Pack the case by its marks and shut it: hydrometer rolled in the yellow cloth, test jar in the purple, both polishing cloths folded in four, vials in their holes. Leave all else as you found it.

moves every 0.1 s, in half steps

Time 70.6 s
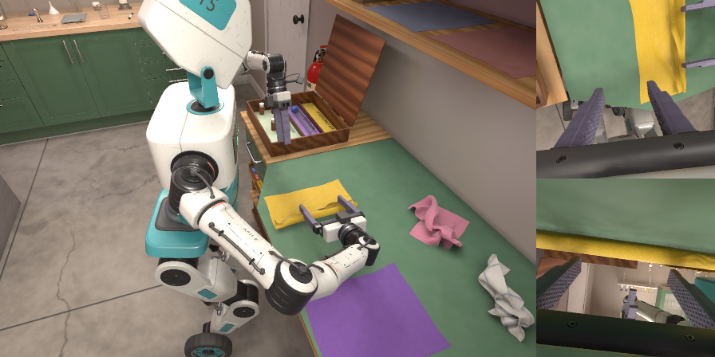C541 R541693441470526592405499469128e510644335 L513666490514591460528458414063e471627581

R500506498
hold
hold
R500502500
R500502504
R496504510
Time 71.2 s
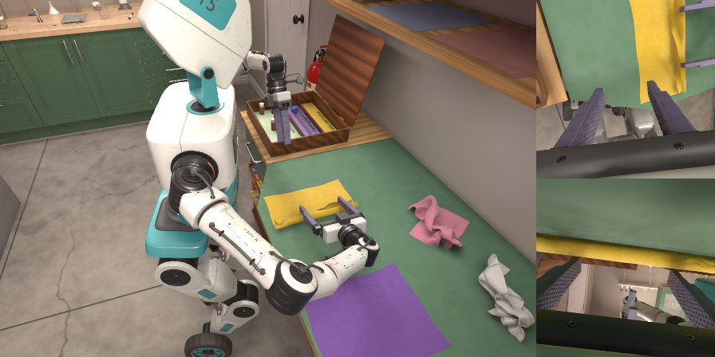C541 R541694441470526592405499469128e510644336 L513666490514591460528458414063e471627581

R495504514
R495504514
R497506514
R495506514
R495506514
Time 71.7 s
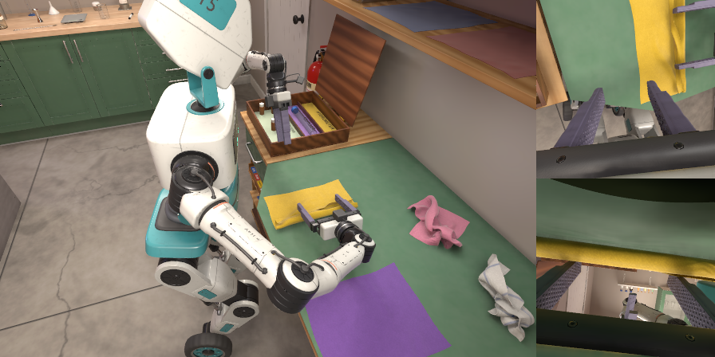C541 R540695445469526592405499469128e511646337 L513666490514591460528458414063e471627581

R495506516
R495506516
R495506514
R497506514
R497508514
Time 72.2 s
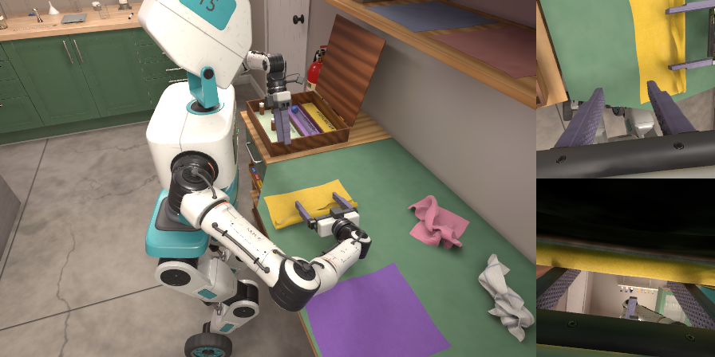C541 R539697450470526592405499469128e512647339 L513666490514591460528458414063e471626581

R495508514
R495508514
R495508514
R495508514
R496508510
